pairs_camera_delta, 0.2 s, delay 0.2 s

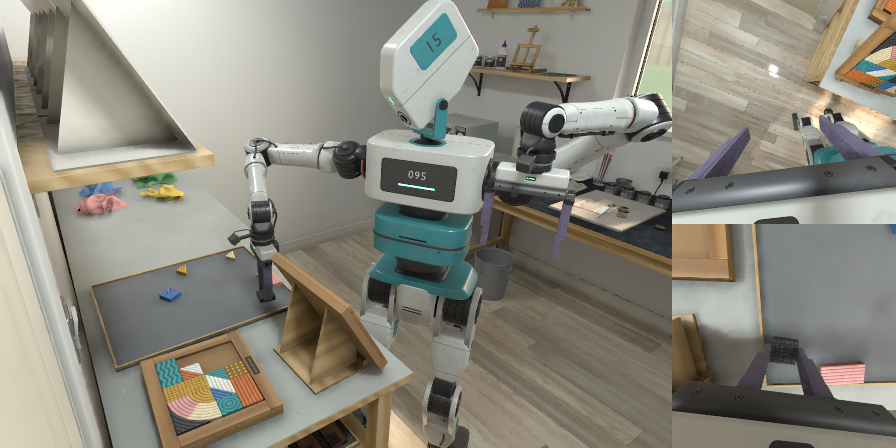R -212 202 1363, -1 91 41, -40 -38 83, 46. L 381 43 942, -1 91 41, -90 -19 40, 128. Base. Camera 804, 1 -91 -41

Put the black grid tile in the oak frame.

R: position x=-62 y=+13 z=-61 rotation rx=+0.0 ry=-1.2 rz=-0.8 grip=-10 | L: position x=+0 y=+0 z=+0 | base forward=+0 left=+0 turn_left=+0.0
